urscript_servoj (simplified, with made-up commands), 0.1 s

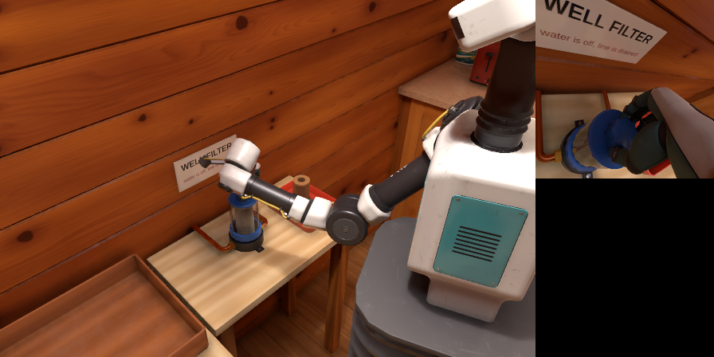R joints 34 -9 72 -41 -89 62, 573 -249 196, 0 1 -100, 45 -89 -1, 38, tips 16 20 124, 21 74 125, 3 72 125, -13 66 121, -28 68 110. Torso joints 445. Base. Camera 59 612 956, 36 -73 -58, -91 -42 -4
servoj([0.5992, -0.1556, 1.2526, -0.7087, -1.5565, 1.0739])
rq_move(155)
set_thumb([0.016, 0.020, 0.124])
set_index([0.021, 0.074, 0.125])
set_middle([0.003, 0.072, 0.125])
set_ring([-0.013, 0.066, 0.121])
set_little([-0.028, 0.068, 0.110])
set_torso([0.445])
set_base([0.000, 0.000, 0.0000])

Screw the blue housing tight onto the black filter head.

servoj([0.7697, -0.1602, 0.9293, -0.7642, -1.7535, 1.5841])
rq_move(195)
set_thumb([0.019, 0.050, 0.115])
set_index([0.020, 0.055, 0.121])
set_middle([0.004, 0.062, 0.123])
